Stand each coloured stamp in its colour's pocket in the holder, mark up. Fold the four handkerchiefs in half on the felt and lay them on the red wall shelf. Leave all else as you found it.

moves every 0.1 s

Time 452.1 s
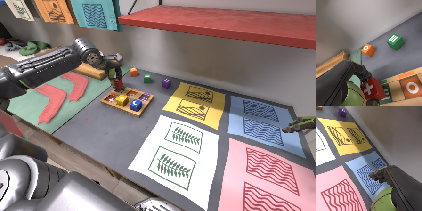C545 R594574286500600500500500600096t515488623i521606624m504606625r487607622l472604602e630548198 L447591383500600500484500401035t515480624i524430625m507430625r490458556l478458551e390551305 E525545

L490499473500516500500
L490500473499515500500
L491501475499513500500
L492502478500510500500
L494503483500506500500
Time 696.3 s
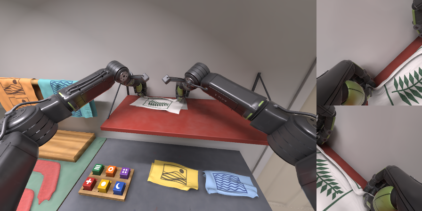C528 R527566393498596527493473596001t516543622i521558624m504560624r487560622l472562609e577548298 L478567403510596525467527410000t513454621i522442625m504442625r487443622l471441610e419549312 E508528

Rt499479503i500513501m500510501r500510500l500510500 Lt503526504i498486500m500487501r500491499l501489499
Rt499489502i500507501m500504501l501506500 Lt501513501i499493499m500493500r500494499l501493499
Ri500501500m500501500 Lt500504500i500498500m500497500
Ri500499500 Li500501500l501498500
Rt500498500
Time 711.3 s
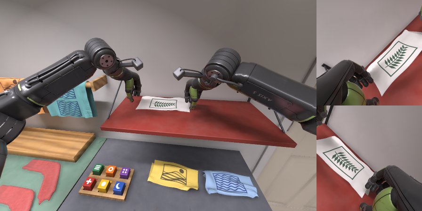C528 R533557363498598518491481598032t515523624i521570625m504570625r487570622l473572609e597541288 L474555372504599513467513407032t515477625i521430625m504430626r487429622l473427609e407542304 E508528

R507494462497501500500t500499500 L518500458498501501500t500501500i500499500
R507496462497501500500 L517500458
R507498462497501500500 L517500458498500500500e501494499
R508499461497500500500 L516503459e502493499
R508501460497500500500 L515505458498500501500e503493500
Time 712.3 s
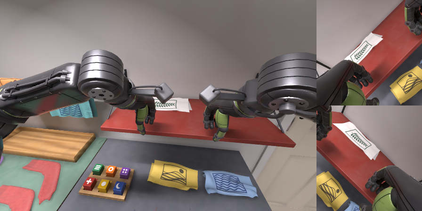C528 R541560321499600509493491599034t515522624i521571625m504571625r487571622l472573609e613540274 L491560328502600508466508406033t515477625i521429625m504429626r487429622l473427609e408536305 E508528

R502502486 L504502487
R500500494499500500500 L501501493
hold
R499499499 L499499499
hold
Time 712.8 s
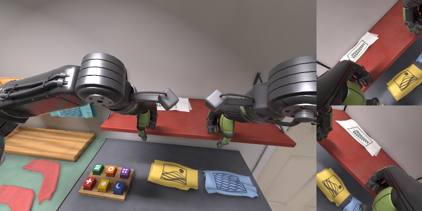C528 R542560318499600508493492599034t515522624i521571625m504571625r487571622l472573609e614540273 L492561324502600507466507406033t515477625i521429625m504429626r487429622l473427609e409536305 E508528

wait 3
R499499499 L499499499
hold
R499499499
hold
hold
B499498500
B495491500
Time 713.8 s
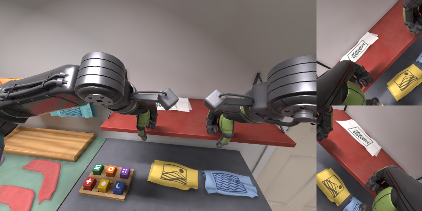C528 R542560318499600508493492599034t515522624i521571625m504571625r487571622l472573609e614540273 L492561324502600507466507406033t515477625i521429625m504429626r487429622l473427609e410536305 E508528

B489481500
B483471500
B477462499
R505498495 B473455499
B470450499
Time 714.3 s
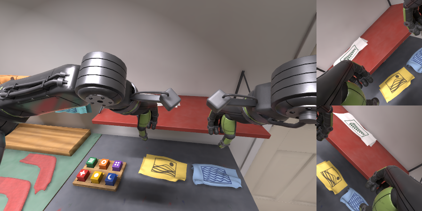C528 R542560317499600508493492599034t515522624i521571625m504571625r487571622l472573609e615540272 L492561324502600507466507406033t515477625i521429625m504429626r487429622l473427609e411535304 E508528

B468446500
B467444500
B468445500
B469447499
B470450499
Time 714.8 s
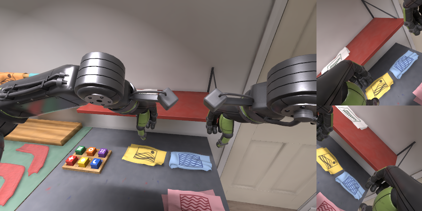C528 R541560318499600508493492599034t515522624i521571625m504571625r487571622l472573609e616540272 L491561325502600507466507406033t515477625i521429625m504429626r487429622l473427609e412536303 E508528

B473455499
B478463500
B483471500
B488480500
B494490500
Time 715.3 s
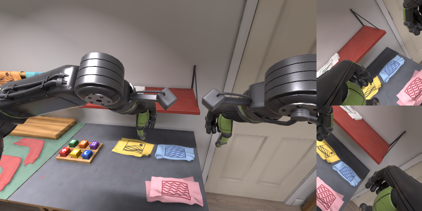C527 R541560318499600508493492599034t515522624i521571625m504571625r487571622l472573609e612540275 L491561325502600507466507406033t515477625i521429625m504429626r487429622l473427609e407536306 E508528

hold
hold
hold
hold
hold
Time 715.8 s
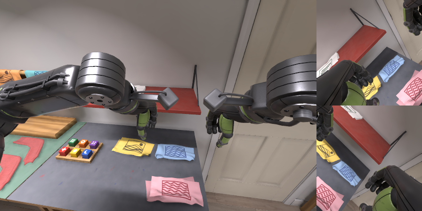C528 R541560317500600507493493599034t515522624i521571625m504571625r487571622l472573609e615540273 L492561324502600507466507406033t515477625i521429625m504429626r487429622l473427609e410536304 E508528

hold
hold
hold
hold
R499499499 L499499499 E497510
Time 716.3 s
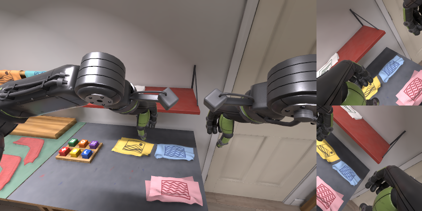C528 R541560318499600508493492599034t515522624i521571625m504571625r487571622l472573609e614540273 L492561324502600507466507406033t515477625i521429625m504429626r487429622l473427609e409536305 E508528

E489534
E479563
E472583
E473581
E481558
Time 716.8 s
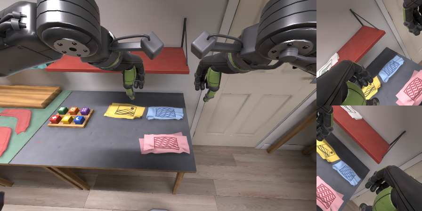C545 R532553324499600508483492598034t515522624i521571625m504571625r487571622l472573609e609533287 L482554326501600507475507403033t515477625i521429625m504429626r487429622l473427609e402529298 E502546

hold
hold
hold
hold
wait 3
R500501499 L500501499
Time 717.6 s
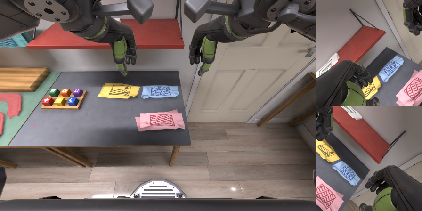C552 R529551326498600507480492598034t515522624i521571625m504571625r487571622l472573609e607531292 L478552326501600507479507403033t515477625i521429625m504429626r487429622l473427609e400527296 E500552

R500506499e500507500 L500506499e500507500
R500512499e500514500 L500512499e500514500
R500517498e499519500 L500517498e500519500
R500520498e500522501 L500520498e500522501
R500525499e501524501 L500525499e499524501
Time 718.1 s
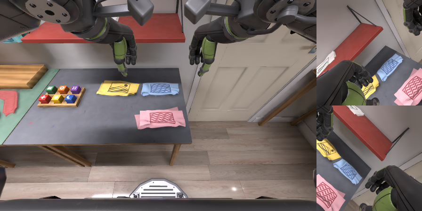C552 R529552326498600507480492598034t515522624i521571625m504571625r487571622l472573609e607531293 L479553326501600507479507403033t515477625i521429625m504429626r487429622l473427609e400527296 E500552

R500523499e501522500 L500523499e499522500
R500520499e500521500 L499520499e500521500
R500519499e500520500 L500519499e500521500
R499519499e500521500 L500519499e500521500
R500520499e499522501 L500520499e500522500
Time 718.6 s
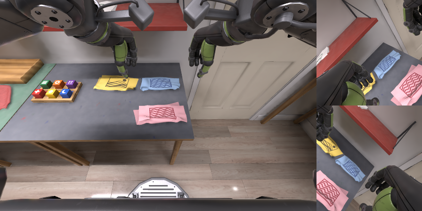C552 R529553326498600507480492598034t515522624i521571625m504571625r487571622l472573609e607532292 L479554327501600507479507403033t515477625i521429625m504429626r487429622l473427609e399528296 E500552

R500520499e500522501 L500520499e500522500
R500520499e500521500 L500520499e500522500
R500520499e500521500 L500520499e500522500
R500521499e500522500 L500521498e500522500
R500522499e500522500 L500521498e500522500
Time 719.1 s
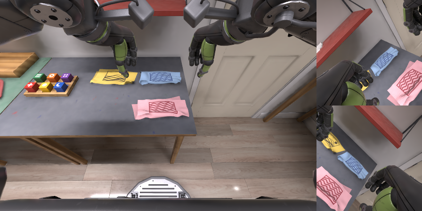C552 R529553327498600507480492598034t515522624i521571625m504571625r487571622l472573609e607532293 L479554327501600507479507403033t515477625i521429625m504429626r487429622l473427609e399528296 E500552

R500521499e500522501 L500521499e500522500
R500519499e500521501 L499519500e500521500
R499517499e499519500 L499518499e500519500
R499518499e499519500 L500518499e500519500
R500517499e500519500 L500516499e501519500
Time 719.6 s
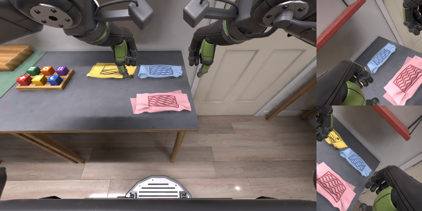C552 R529553327498600507480492598034t515522624i521571625m504571625r487571622l472573609e607532293 L478554327501600507479507403033t515477625i521429625m504429626r487429622l473427609e399528296 E500552

R500513499e499517500 L500512499e501517500
R500506499e499510500 L500507499e501510500
hold
hold
hold
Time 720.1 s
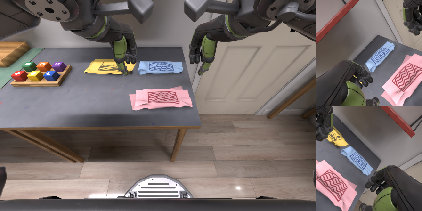C551 R529551327498600508480492598034t515522624i521571625m504571625r487571622l472573609e607531293 L479552327501600507479507403033t515477625i521429625m504429626r487429622l473427609e400527296 E500552

hold
hold
R500504501 L500504501
R500509503 L500509503
R499517508 L500517507
R499525511 L500524511
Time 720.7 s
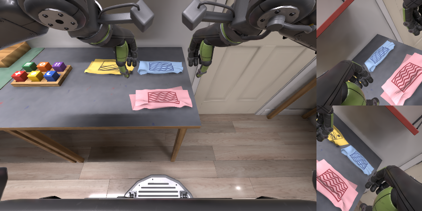C551 R529556329498600507480492598034t515522624i521571625m504571625r487571622l472573609e607534294 L479556329501600507479507403033t515477625i521429625m504429626r487429622l473427609e399530297 E500552

R499532515 L500532515
R499536517 L499537517
R498537518 L499538517
R498537517500499500500 L500537517
R498536516 L500536516500500499500e500520502
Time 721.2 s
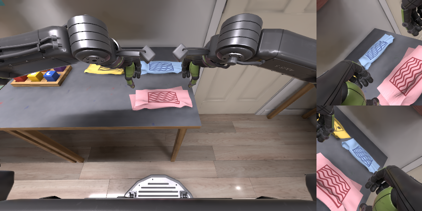C552 R528573337499600507480493598034t515522624i521571625m504571625r487571622l472573609e607545295 L478574337501600507479507403033t515477625i521429625m504429626r487429622l473427609e398542299 E500552

R499534514 L500534514e500516501
R499530511 L500529512
R500525509 L500525509
R500521506 L500521506
R500519505 L500518504
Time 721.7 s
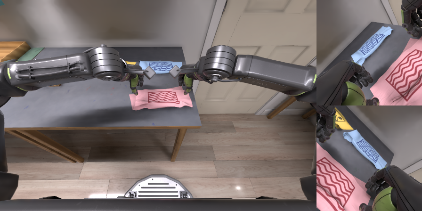C552 R528591345499600507479493598034t515522624i521571625m504571625r487571622l472573609e607553295 L478592345501600506479507402033t515477625i521429625m504429626r487429622l473427609e398550300 E500552

R500516504 L500515503
R500513502 L500512502
R499508501 L500508501
R500505500 L500505501
hold
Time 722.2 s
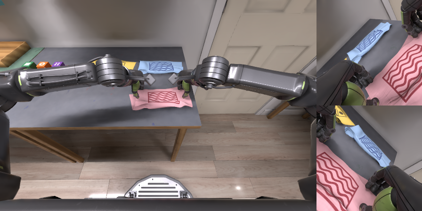C552 R528598347499600507479493598034t515522624i521571625m504571625r487571622l472573609e607557295 L478598346501600507479507402033t515477625i521429625m504429626r487429622l473427609e398553300 E500552

hold
hold
R500499500 L500499499
R500500500 L500500499
R499501499 L500501499
R499501499 L500501499
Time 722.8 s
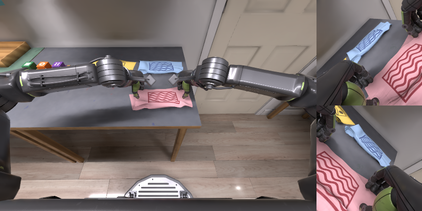C552 R528598347499600507479493598034t515522624i521571625m504571625r487571622l472573609e607557295 L478599346501600507479507402033t515477625i521429625m504429626r487429622l473427609e398554300 E500552

R500501499 L500501499
R500501499 L500501499
R500502499 L500501499
L500501500
L500501500
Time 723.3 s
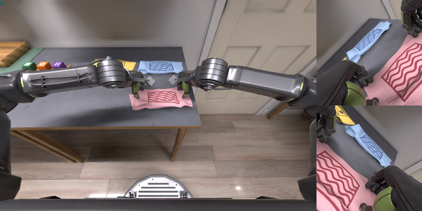C551 R528599347499600507479493598033t515523624i521571625m504571625r487571622l472573609e607557296 L478600347501600507479507402034t515478625i521429625m504429626r487429622l473427609e399554300 E500552

Rt501500501
hold
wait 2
R499502501 L499501501
R498501504 L498501504t501500499
R497501506 L497501506
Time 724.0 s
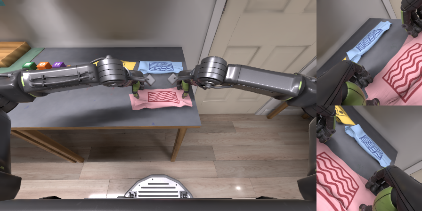C551 R527599348499600507479493598035t515521625i521571625m504571625r487571622l472573609e606557297 L478600348501600506479507402035t515479624i521429625m504429626r487429622l473427609e399554300 E500552

R496501506 L496501507t500498499
R496501506 L496500508t500498500
R497501506t501503499 L496500507
R497500506 L497500507
R497500506t501503499 L497500507t499498500
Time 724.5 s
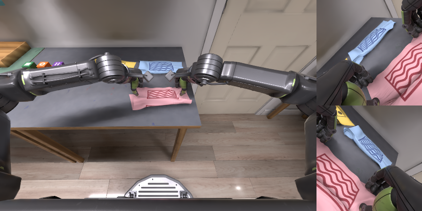C551 R525599352499600507479493598033t515523624i521571625m504571625r487571622l472573609e604557298 L476600352501600506479507402034t516478624i521429625m504429626r487429622l473427609e398554300 E500552

R496500506t501502500 L497500507
R496500506 L496500506
R497500506 L496500506
R497500505 L497500507
R496500506 L497500507
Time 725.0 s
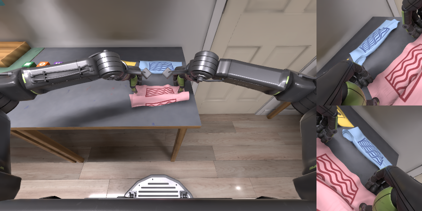C551 R524599355499600507479493598033t515523624i521571625m504571625r487571622l472573609e602557300 L475600356501600506479507402033t516477624i521429625m504429626r487429622l473427609e398555300 E500552

R496500506t500502500 L497500507t499499501
R497500504 L497500505
R499500502 Lt498498500
Rt500501500 L499501501
Lt497497499
